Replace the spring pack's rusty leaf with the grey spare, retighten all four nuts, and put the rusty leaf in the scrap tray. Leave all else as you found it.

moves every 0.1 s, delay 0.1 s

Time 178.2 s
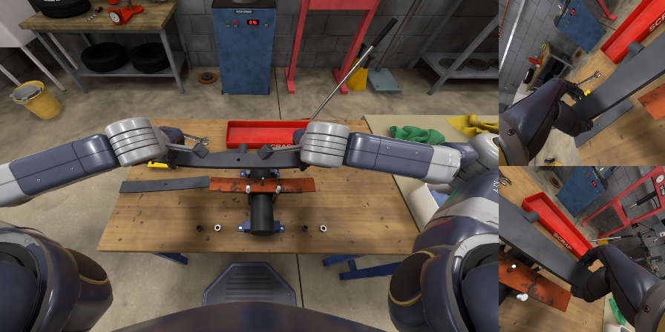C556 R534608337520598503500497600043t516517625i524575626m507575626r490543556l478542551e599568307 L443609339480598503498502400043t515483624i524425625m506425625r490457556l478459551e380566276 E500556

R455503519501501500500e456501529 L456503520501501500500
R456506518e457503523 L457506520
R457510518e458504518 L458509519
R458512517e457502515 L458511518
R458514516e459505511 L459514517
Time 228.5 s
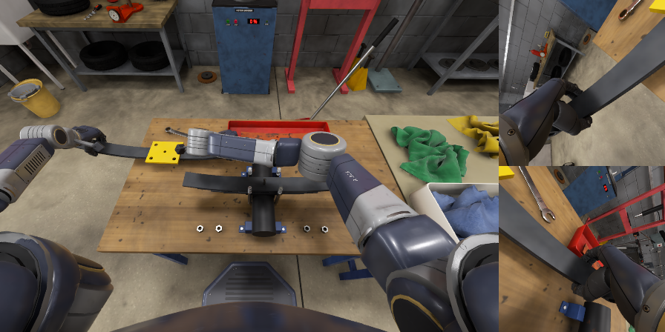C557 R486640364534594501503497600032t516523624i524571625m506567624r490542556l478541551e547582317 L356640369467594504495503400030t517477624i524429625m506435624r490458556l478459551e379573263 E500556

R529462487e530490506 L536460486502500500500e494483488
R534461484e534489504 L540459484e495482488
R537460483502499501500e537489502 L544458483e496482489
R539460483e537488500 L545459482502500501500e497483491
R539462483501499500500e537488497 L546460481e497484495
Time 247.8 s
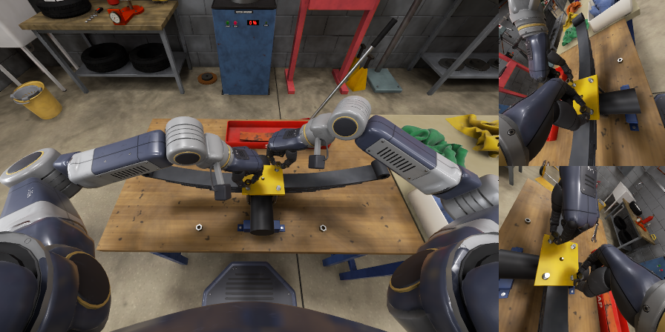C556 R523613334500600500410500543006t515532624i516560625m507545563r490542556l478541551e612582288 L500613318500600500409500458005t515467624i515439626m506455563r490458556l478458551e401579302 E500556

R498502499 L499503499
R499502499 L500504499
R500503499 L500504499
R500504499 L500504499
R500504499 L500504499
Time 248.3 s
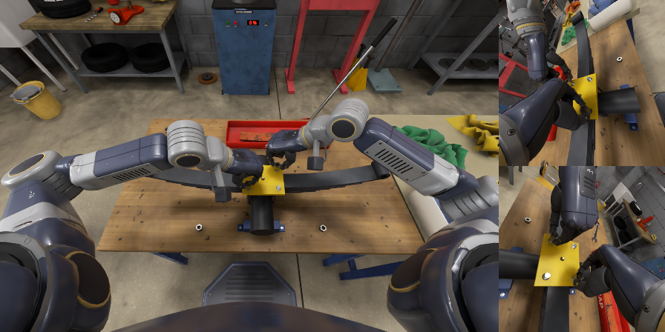C556 R523615334500600500410500543006t515532624i516560625m507545563r490542556l478541551e612583288 L500615318500600500409500458005t515467624i515439626m506455563r490458556l478458551e401581301 E500556

R500503499 L499504499
R500503499 L499503499
hold
L500501499
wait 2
R500501499t501506499i501495499 Lt501494498i501506498
Rt500501500i500500501 Lt500499500i500501500
Rt500498500i500502500 Lt500501500i500498500
Rt500497500i500502500 Lt500503500i500497500
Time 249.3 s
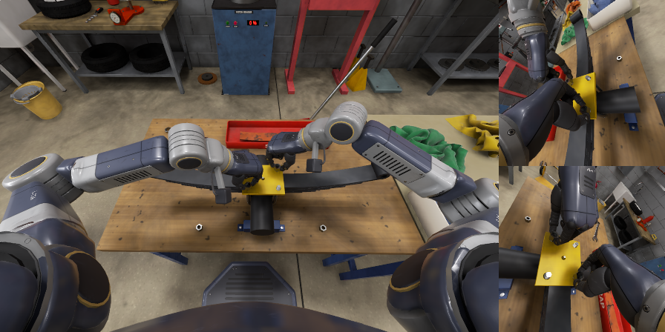C556 R523616334500600500410500543008t515531624i516562626m507545563r490542556l478541551e612584288 L500617318500600500409500458007t515469624i515438626m506455563r490458556l478458551e400582301 E500556

Rt500496500i500503499 Lt500504500i500496500
Rt500493500i499508500m500500502r500499502l500499502 Lt500508500i499492500m500500502r500501502l500501501
R499499499t500486500i499516500m500500504r501497503l500499504 L500500499t500515500i499485500m500503504r501503503l501503503
Rm500499507r500499506l500499503 Li500487500m500500505r500502506l500502504
Ri500509500m499500506l501499505 Lm500500506r500501504l501502506
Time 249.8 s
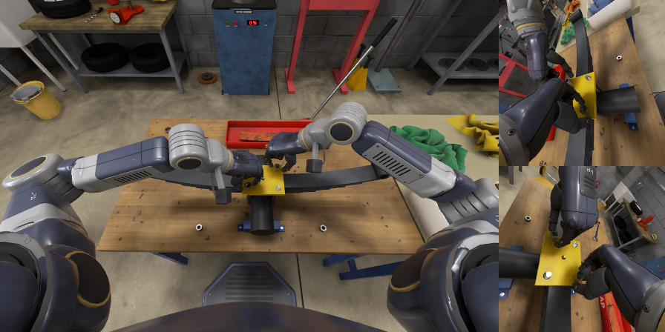C556 R523617334500600500410500543024t515520625i515574626m507545566r490540559l478540554e612584288 L500617318500600500409500458024t515480624i515426626m506456565r490460558l478460552e400582300 E500556

Rm499500506r500500503 Lm500500506r500500503
Rm500499505r500500502l501499504 Lm500500506r500500502l501500504
Rr500500502l500500502 Lm500501504r500500502
Rr500500502 Lr500500502l500500502
Rr500500502l500500501 Lm500500501r500500502
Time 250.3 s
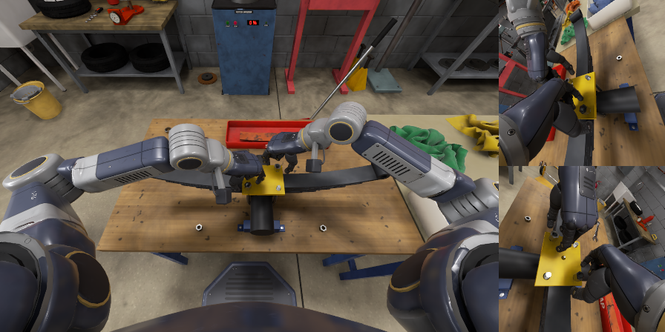C556 R523617334500600500410500543032t515514624i515579626m507543574r490540564l478539559e612584288 L500617318500600500409500458032t515486624i515421626m506457574r490460564l479461559e400582300 E500556

R504499498r500500502 L496499497r500500502
R510499496 L491498493r500500502e490497492
R517499496 L488497486e487499488
R523499498 L486498480e486500485
R522500496 L484499483
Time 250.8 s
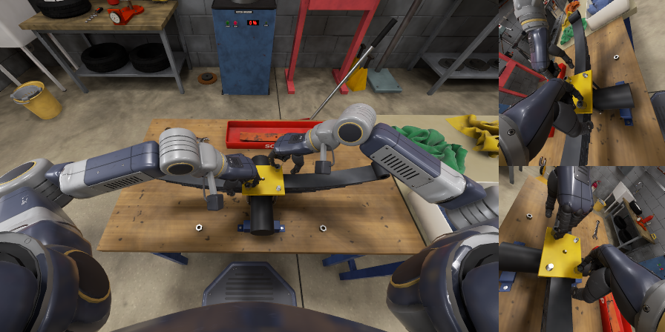C556 R530617334500600500410500543034t515514624i514583626m507543574r490540566l478539560e615585281 L496617313500600500409500458035t515486624i515416626m506456574r490460566l478461559e396582295 E500556

R517500489e510500481 L481500492500500500500
R506500483i501495500e507499486 L482500504i499508499
R493500482i502495500 L488500515i498507499
R484500489 L499500520
R481501501 L511501516i498498500
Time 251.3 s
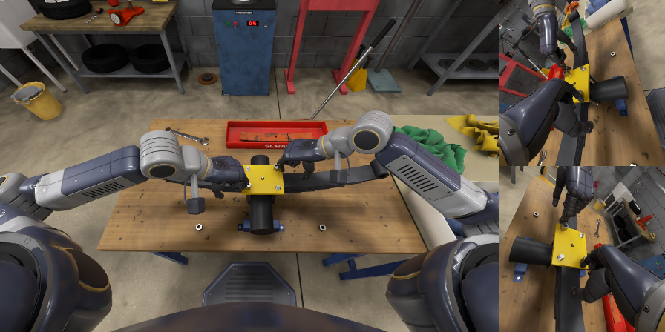C556 R531617328500600500410500543030t515514624i515576625m507543574r490540566l478539560e618585277 L490617316500600500409500459029t515486624i516428624m506456574r490460566l478461559e391582291 E500556

R486501511i501502500 L517501506i498494501
R497500518i500507500 L518501492i499489501
R509499516i499507500 L512500482i499487501
R519499509i498503500 L504500475i500488501
R520499495i498500500 L495500478i502498500e490498489
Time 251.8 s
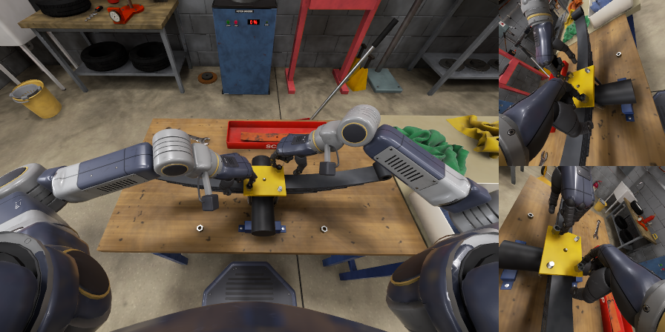C557 R531617333500600499409501542033t515515624i516582625m507543574r490540566l478539560e616585279 L495617312501600500410501457038t515486624i512409625m506456574r490460566l478461559e395582292 E500556

R513498483i499499500 L485499491i503508501
R500499480500500500500i500497500e505500489 L483500505i502513501
R487500485 L490501517i500516500
R482501496 L499501522i498517500
R481502508 L508502520i495517499
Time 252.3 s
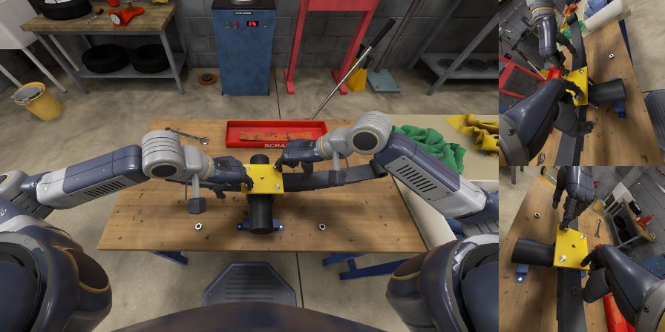C556 R530617328500600500410500543032t515514624i515579625m507543574r490540566l478539560e617585279 L492617315501600499408501461035t515486624i522415626m506456574r490460566l478461559e391581293 E500556

R489501516 L510502512i493514499
R500501520 L507502500i493511498
R510500517i498503500 L498501491
R519500507 L489501487i497511499
R517499492i499495500 L483501491
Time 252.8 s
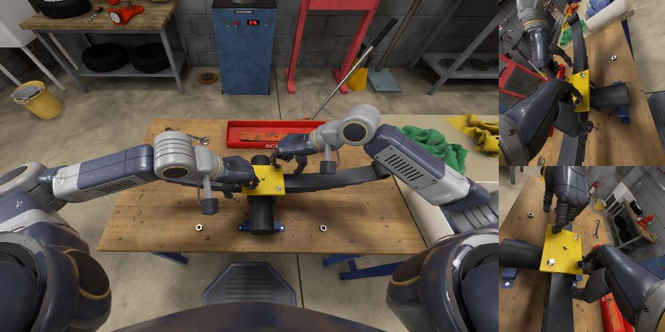C556 R532617333500600499410500543034t515515624i515582625m507543574r490540566l478539560e616585279 L495617311501600500409501459034t515486624i515418625m506456574r490460566l478461559e394582293 E500556

R507498481e507501483 L479500502i498514499
R495499481e504499492 L485500513
R485500488e498499505 L498500517i499497500
R482501498i501504500e494499515 L509500514i500492501
R485501510 L516500505i500491501
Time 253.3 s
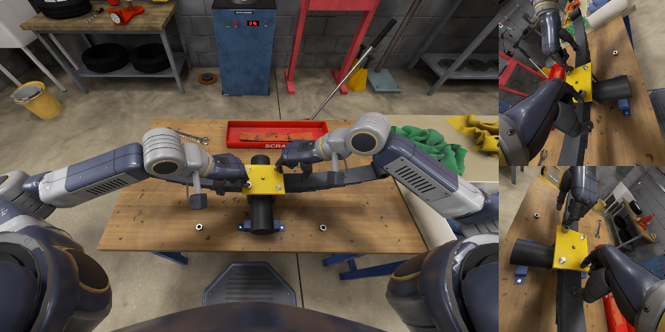C556 R530617328500600500410500543029t515514624i515573625m507543574r490540566l478539560e617585278 L491617318500600500409500458028t515486624i514429625m506456574r490460566l478461559e392581292 E500556

R493500516i500508501 L516500493i501490501e511498515
R506499518i498508501 L512500483i501489501
R516499512i498505500 L503500478i502495500
R520499499i498499499 L492500480i503503500
R514499487 L484499491i502508500
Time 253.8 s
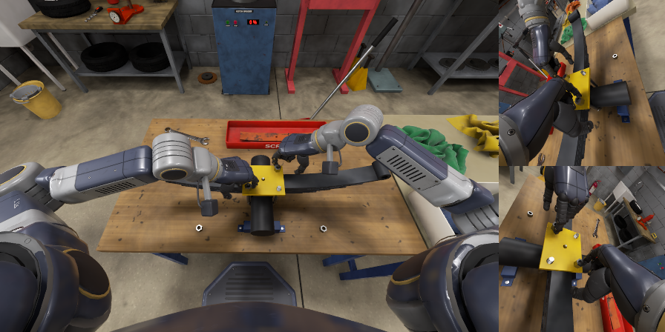C556 R532617333500600500410500543035t515515624i514585625m507543574r490540566l478539560e616585278 L493617311500600500409500458038t515486624i515410625m506456574r490460566l478461559e393581292 E500556

R502499481i500495500 L482499505i501512500
R490500484i501497500 L488500515i500513500
R481501492i502499500 L499501521i498511500
R481501504e494496517 L507501519i496506499
R487501515 L515501508i496494501
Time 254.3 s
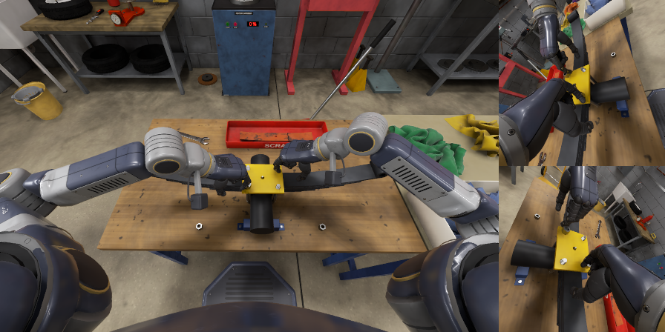C556 R529617329500600500410500543031t515514624i516576625m507543574r490540566l478539560e617586280 L492617317500600500409500459025t515486624i518435624m506456574r490460566l478461559e393581294 E500556

R495500516i500503501 L516502499i497487502
R501499508i499502501 L512501496i495479503
R503499500 Li495472504
Ri500499500 Li495467503
Li495462503
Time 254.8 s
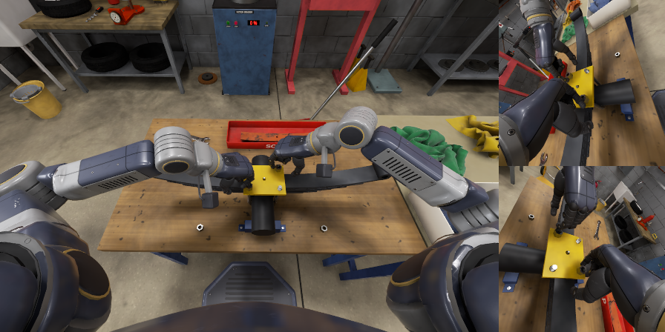C556 R528617332500600500410500543032t515515624i515580626m507543574r490540566l478539560e616585282 L495617317500600501409500458021t515486624i516442622m506456574r490460566l478461559e396581295 E500556

Li496458502
Li496455500
R505501500 Li497451499
R507501500 Li497449497
Li498449497
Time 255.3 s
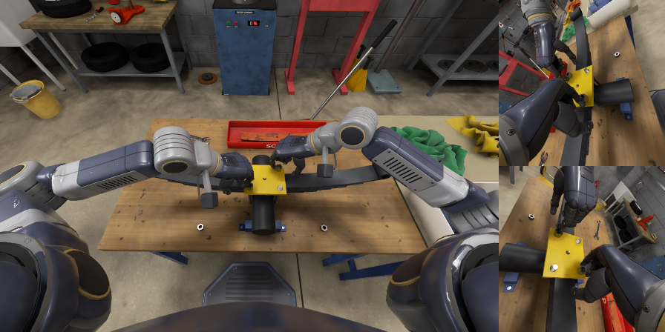C556 R529617332500600500410500543033t515515624i515581626m507543574r490540566l478539560e617585282 L495617317500600500409500458023t515486624i516439623m506456574r490460566l478461559e397581296 E500556

hold
Ri499498500 Li499450497
Ri499497499 Li500449497
hold
Li500450497
Ri500496500 Li500450496
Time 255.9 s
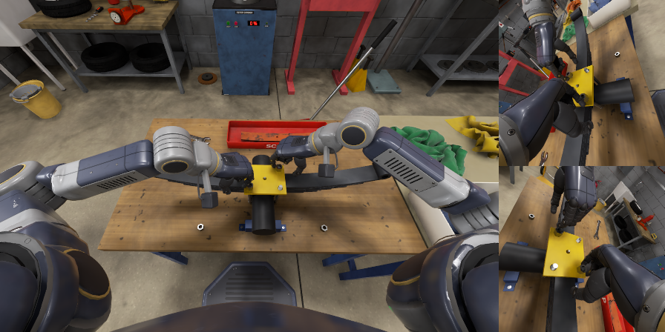C556 R529618332500600500410500543033t515515624i514581625m507543574r490540566l478539560e617585282 L495617317500600501409500458023t515486624i516439623m506456574r490460566l478461559e397581296 E500556

Li501450496
hold
Ri501495500
Li501449497
hold
Ri500495500
Ri500494500
hold
hold
hold
Ri501494500 Li500450497
hold
Ri501493499
hold
Ri500493499
hold
hold
hold
Li499450497
hold
hold
hold
Ri501493500
hold
hold
Ri500492499
hold
hold
hold
hold
Li500450497
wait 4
Ri501492499
hold
R506500500 L512503497
R512500503 L511503491
R518500506i501492500 L508503484e498501497
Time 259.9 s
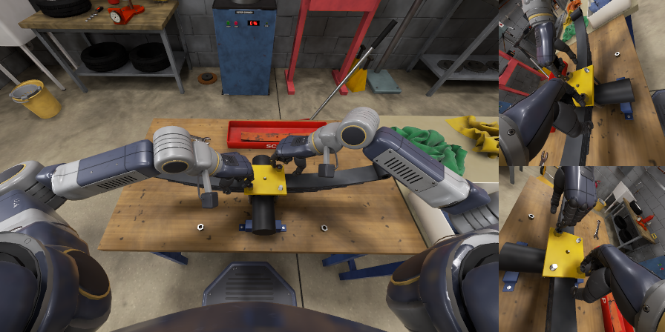C556 R530617332500600500409500543032t515515624i515580625m507543574r490540566l478539560e618585281 L495617317500600501410500457024t515486624i516438624m506456574r490460566l478461559e397581295 E500556

R522500501 L502503483
R520500490i501490500 L495503491i502455495
R509500483 L491501508
R494500483i500502500 L490501514i498503500
R483500490i499506500 L498500514i497525505
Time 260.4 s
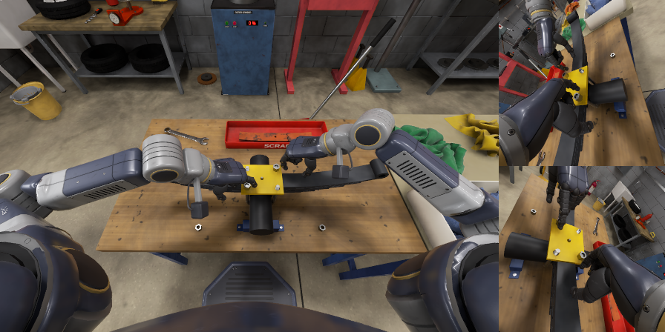C556 R534618330499600500410500543028t515515624i516572625m507543574r490540566l478539560e617586275 L489617314500600500409500458048t515486624i517389620m506456574r490460566l478461559e389581289 E500556

R480499499i499507500e495497516 L509500511i498529505
R487499509e494495518 L516500502i499521502
R496500518i499510501e494497515 L516500492
R508500519i498512501e499498504 L507500484i501505500
R518500517i497515501 L498501480i502505500
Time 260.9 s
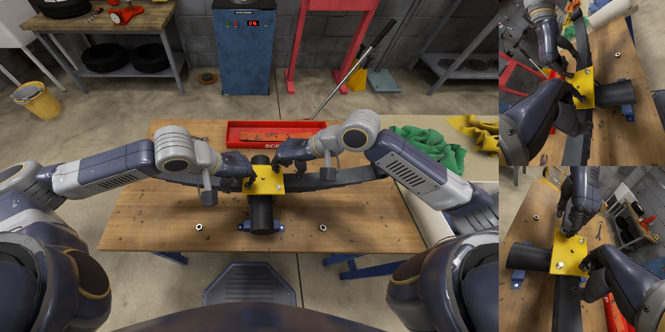C556 R528617330499600498409500541027t515515624i519569625m507543574r490540566l478539560e615585282 L496617316500600500409500458035t515486624i513416625m506456574r490460566l478461559e395581296 E500556

R521500510i495516500 L495501487i502508500
R520501504i492513500 Li501509500
R514501504i490507499 Li500502500
R509500506i489501499 Li499499500
Ri488497499
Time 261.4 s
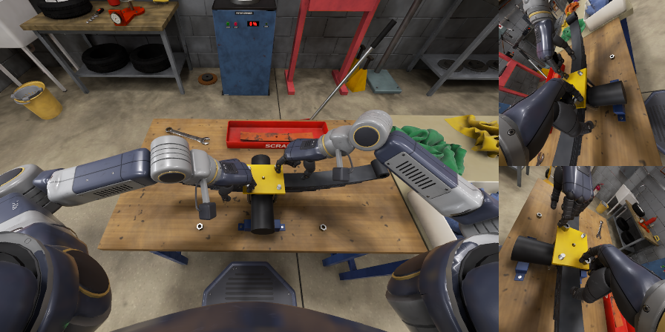C556 R534618329499600499408500539037t515515624i522588626m507543574r490540566l478539560e618586276 L494617312500600500409500458031t515486624i516424625m506456574r490460566l478461559e394582294 E500556

Ri488495499 Li499497500
Ri489493499 Li499496500
Ri491497499
Ri495498499 L500500501
Ri499498500 Li499496500
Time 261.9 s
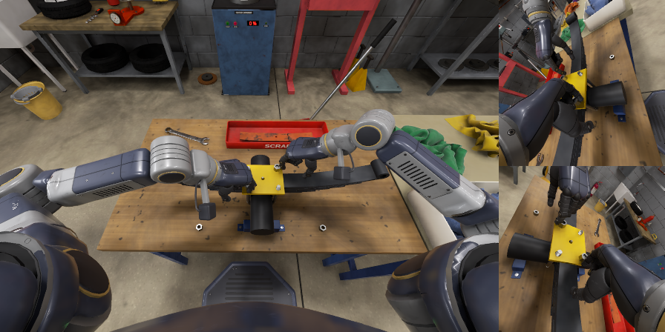C556 R535618331500600500409500542033t515514624i513581625m507543574r490540566l478539560e618586275 L494618311500600500409500459031t515486624i515423625m506456574r490460566l478461559e394582293 E500556

Ri501498500 Li499495500
R496498493i502499500 L496500501
R490496485 L491500503
R489491485 L489500505
R494486492 L488500508
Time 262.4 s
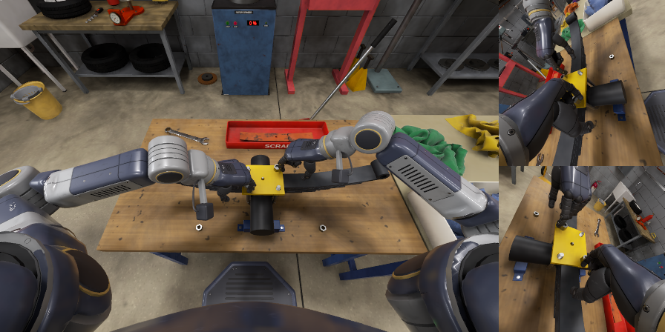C556 R533617328500600500410500543032t515515624i515579625m507543574r490540566l478539560e618586275 L493617311500600500409500459034t515486624i517418626m506456574r490460566l478461559e392581292 E500556

R504486505 L490500512i497503499e495495496
R513491517e503491502 L494500516i495505499e499495501
R513496517 L496500517i493507499e500498502
R506499509 Li491507499e500498501
Li491506499
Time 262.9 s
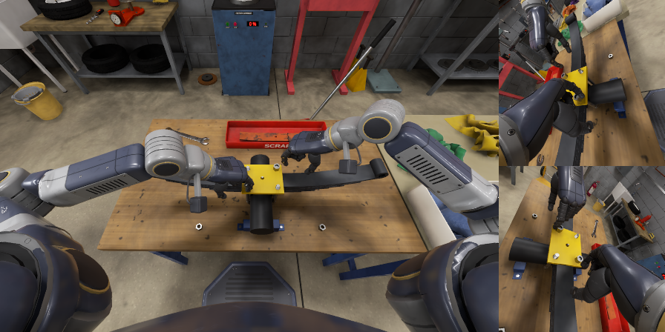C556 R536611332500600500410500543032t515515624i515579625m507543574r490540566l478539560e618582277 L491617314501600499407500462034t515486624i521418626m506456574r490460566l478461559e391580292 E500556

Li490506499
hold
Li490506499
Li489507499
R496501503
R494501504 Li489507498
R494501504 Li489508498
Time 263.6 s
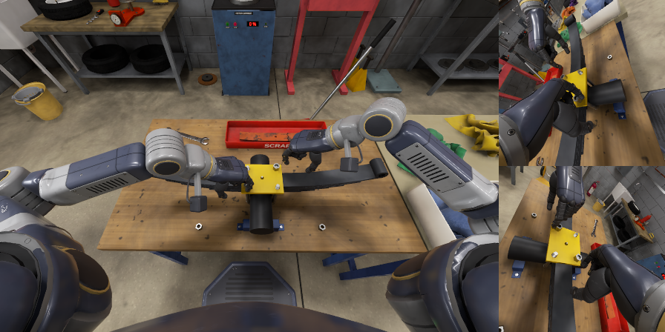C556 R536611332500600500410500543032t515515624i515579625m507543574r490540566l478539560e618582279 L492617314501600498407500463033t515486624i519419626m506456574r490460566l478461559e390580293 E500556

hold
R497501502 Li489508497
hold
Li488509497
R496502500 L491500516
R489510492 L497500519
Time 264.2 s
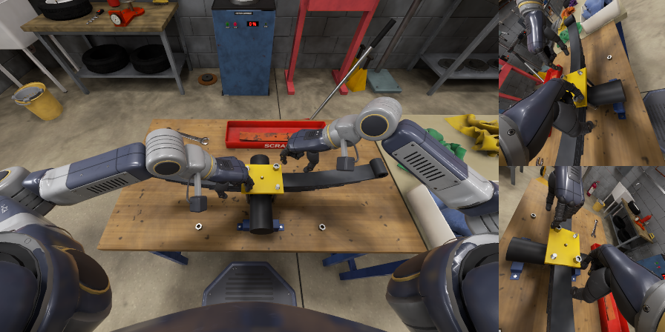C556 R535611332500600500410500543032t515515624i515579625m507543574r490540566l478539560e617583279 L492617314501600498407500463033t515486624i519420626m506456574r490460566l478461559e390580293 E500556

R482516484 L503501521i487509497
R486505489 L505501515
R496491500 L503500507i488501498
R508489513 L494500501i490497499
R515494520 L487500496i490494499
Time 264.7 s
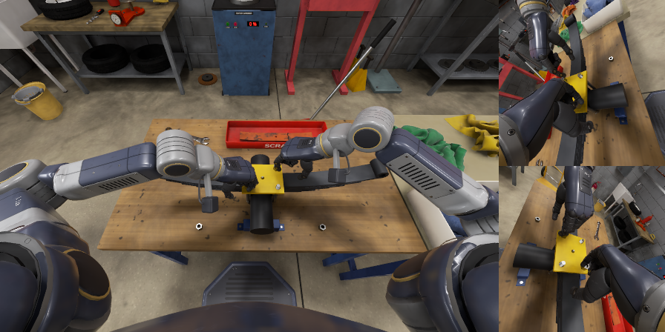C556 R532612329500600500410500543032t515515624i515579625m507543574r490540566l478539560e617583278 L496617313501600499408500461028t515486624i514429624m506456574r490460566l478461559e394581296 E500556

R511497513 L484500499i490494499
R503498503 L484500505i491497499
R499499499 L486499511
L488500516i492502499
L493500519i492498499
